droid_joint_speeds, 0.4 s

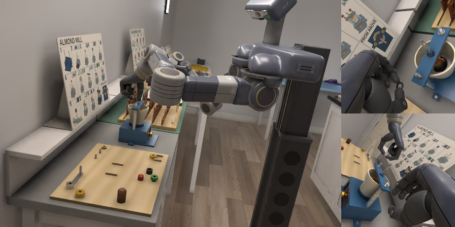R joints 58 48 -28 84 98 -102 -58, 471 -283 216, 22 48 -85, 31 79 53, 20, tips 15 30 124, 21 64 125, 4 64 125, -12 65 122, -28 67 109. L joints 21 91 -81 90 70 -68 37, 526 -27 199, 0 -1 -100, -82 57 0, 3, tips 17 -33 107, 18 -58 109, 7 -44 67, -10 -41 60, -22 -40 54. Torso joints 588. Base. Camera 272 1210 549, 7 -95 -29, -99 -11 13

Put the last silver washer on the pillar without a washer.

[0.00, -0.01, 0.00, 0.00, 0.00, 0.00, 0.00, 0.79, 0.000, 0.000, 0.000, 0.000, 0.000, 0.000, 0.000, 0.000, 0.000, 0.000, 0.000, 0.000, 0.000, 0.000, 0.000, -0.27, -0.02, -0.10, -0.07, -0.21, -0.08, 0.38, 0.99, 0.000, 0.000, 0.000, 0.000, 0.000, 0.000, 0.000, 0.000, 0.000, 0.000, 0.000, 0.000, 0.000, 0.000, 0.000, 0.002, 0.000, 0.000, 0.000]
